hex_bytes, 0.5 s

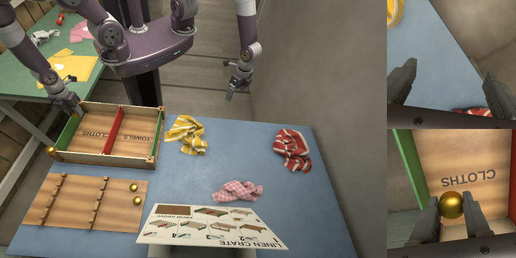R -502 681 518, 1 100 0, 100 -1 -6, 33. L 247 621 634, 0 100 0, 75 0 66, 94. Base. Camera 1644, 5 83 55, 100 -6 0

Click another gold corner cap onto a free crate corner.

C645D5806800800800C0A8048067FF800800800000800800800
